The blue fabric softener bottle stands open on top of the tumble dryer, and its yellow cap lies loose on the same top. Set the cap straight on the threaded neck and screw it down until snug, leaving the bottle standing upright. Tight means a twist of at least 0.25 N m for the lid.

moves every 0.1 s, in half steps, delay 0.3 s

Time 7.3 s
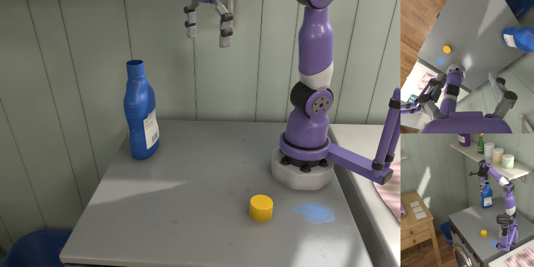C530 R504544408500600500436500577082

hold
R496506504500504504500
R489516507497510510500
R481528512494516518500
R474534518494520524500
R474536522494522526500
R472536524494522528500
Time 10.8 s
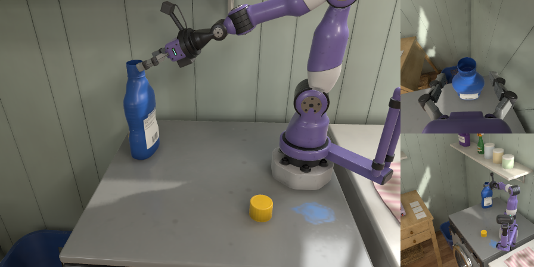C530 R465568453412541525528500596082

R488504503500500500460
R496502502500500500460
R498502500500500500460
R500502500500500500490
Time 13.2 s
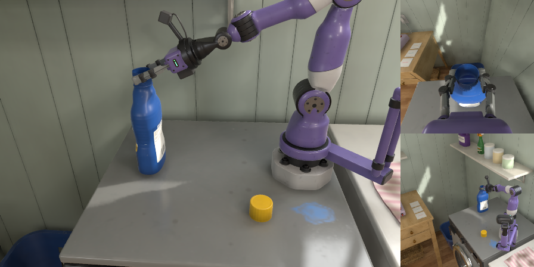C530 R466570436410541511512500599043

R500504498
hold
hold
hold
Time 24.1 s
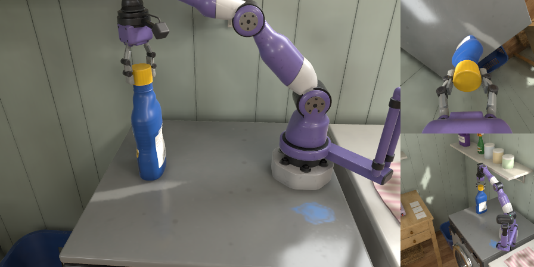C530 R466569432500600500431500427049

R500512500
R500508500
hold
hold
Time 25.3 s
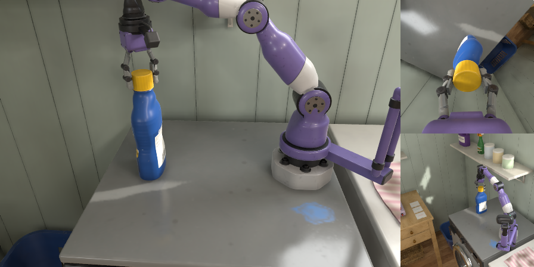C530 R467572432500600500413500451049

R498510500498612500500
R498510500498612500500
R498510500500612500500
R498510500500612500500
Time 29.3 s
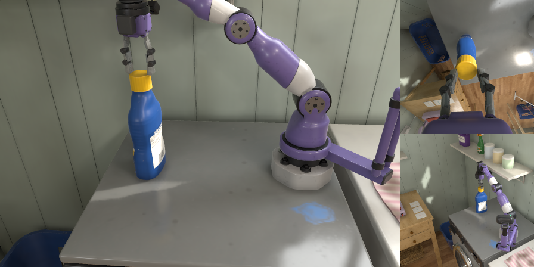C530 R466564432500600500596500471041

R500516500498506496496
hold
hold
hold
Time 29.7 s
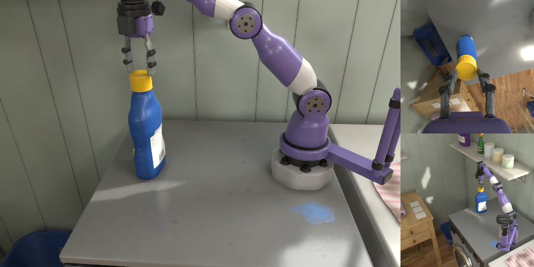C530 R467565432499600500592501461042

hold
R498518500500516498500
R498520500500532498496
R498522502500538496508
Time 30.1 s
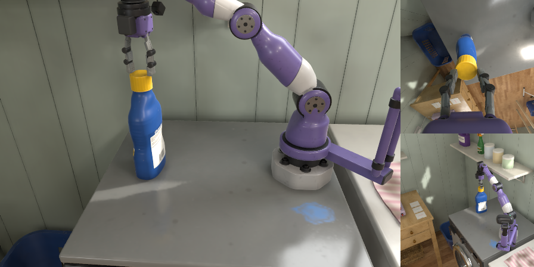C530 R467564432499600500592501461041

R498524502498540496490
R498524500498540496500
R496524500498538498509
R496526500500532498500
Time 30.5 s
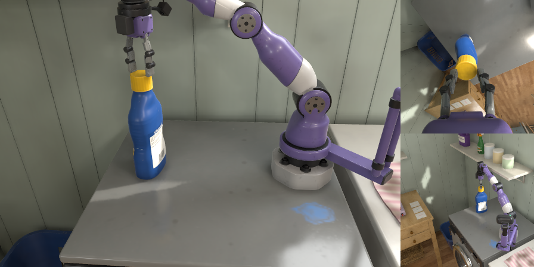C530 R467564432499600500581501442041

R494528499500524496500
hold
R496522502498506498495
hold
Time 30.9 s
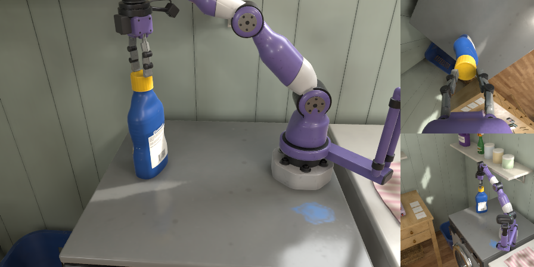C530 R467565432499600500565501424042

R496522500500502498494
hold
hold
hold
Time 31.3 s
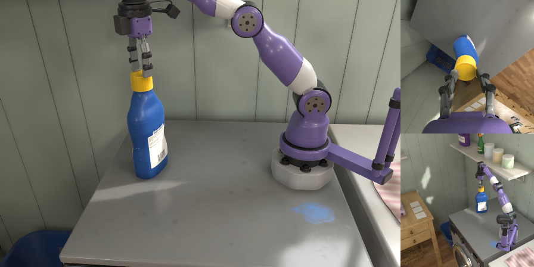C530 R467565432499600500562501422041

R496510502
R496498502498502496508
R496494504
R498494504
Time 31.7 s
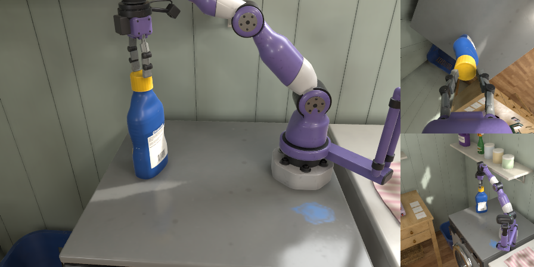C530 R467565432499600501562501422040

R500496502500500500503
hold
hold
hold
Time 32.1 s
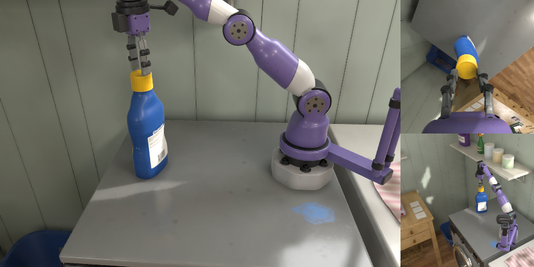C530 R466563432500600500562500421040

R498508500
R496516502
R498516502
R498516500500500500497
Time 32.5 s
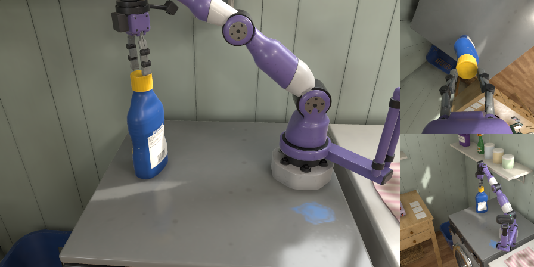C530 R466564432500600500562500421041

R496518502500504498500
R496520502500510498495
R496522502500518498500
R496524502498522498500
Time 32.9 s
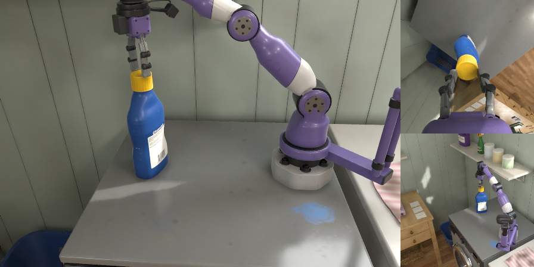C530 R466565432499600500562501421043

R496524500498524498500
R496526500500526498500
R494526499500522496508
R494526499498518496500
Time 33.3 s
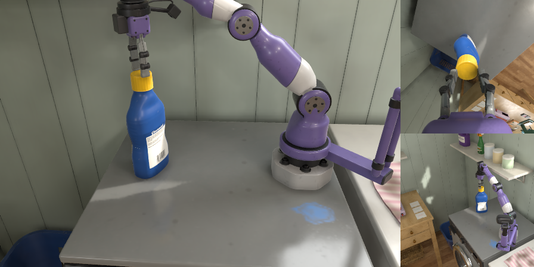C530 R466565433499600500551501414041

hold
hold
hold
R494524501498502498504
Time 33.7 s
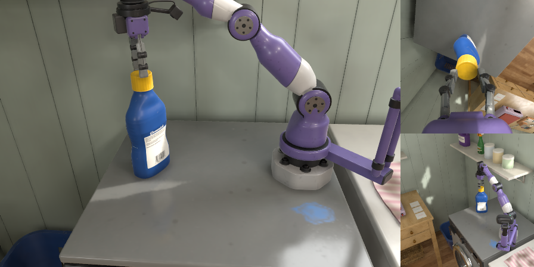C530 R466565432499600500540501408042

hold
hold
R496508500500502498539
R498494500500498498500
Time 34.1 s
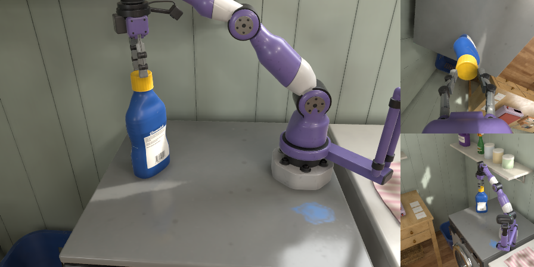C530 R466565433499600500540500408043

R500492500500470498500
R500494502500436500500
R500500502500412500500
R500500500500398500500
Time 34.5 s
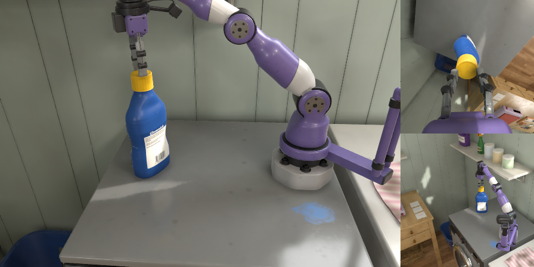C530 R466564432500600500543500410037

R500500500500394500500
R500500500500394500500
R500500500500394500500
R500500500500398500500
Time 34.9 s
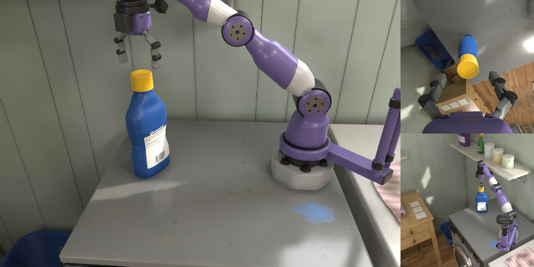C530 R466563433500600500591500458082

R500500500500410500500
R500500500500428502500
R500500500501452508500
R500500500503474516500
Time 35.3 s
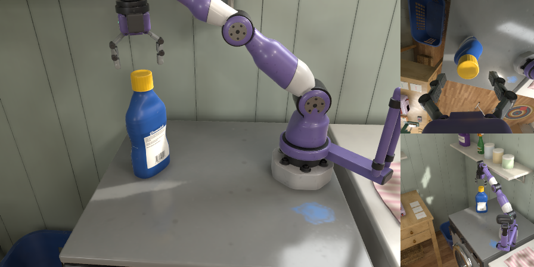C530 R466563433500600500594500534082

R500502500504484522500
R500504500506484527500
R500506500506482529500
R500508500507480531500
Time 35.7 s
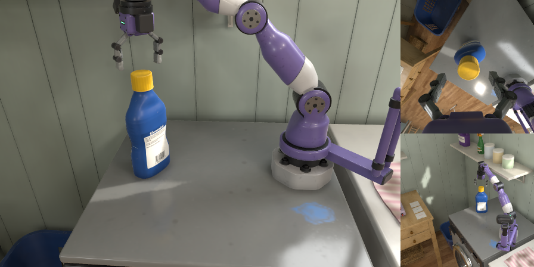C530 R466564433491600501578506562082

R500510500509482531500
R502512500512484529500
R500514500516484529500
R500514500520488530500
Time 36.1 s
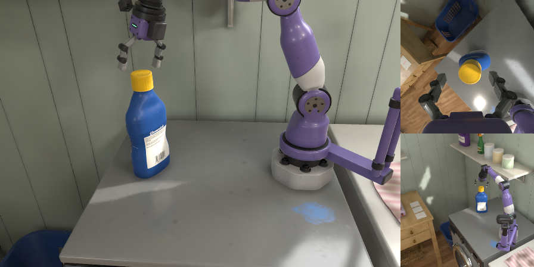C530 R466565433469595502565519573082

R500512500522490528500
R500512500524492526500
R500512500526496524500
R500510500530498523500
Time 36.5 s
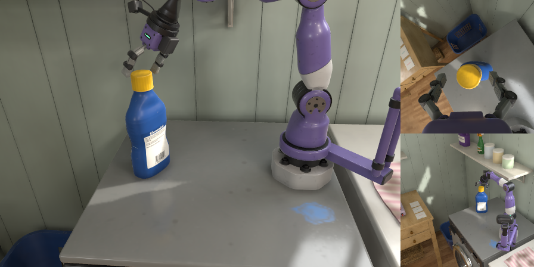C530 R466568433448585509552523582082

R500508500530500521500
R500508500531502519500
R500504500531504517500
R500502500525506512500
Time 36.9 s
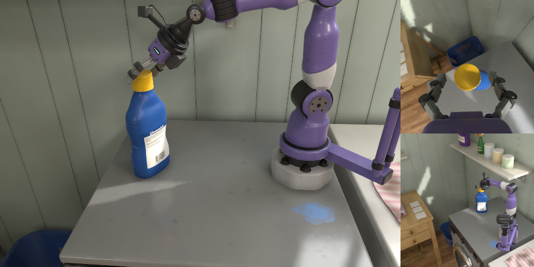C530 R466571433433570524546514588082

R500502500517504508500
hold
R500500500
hold
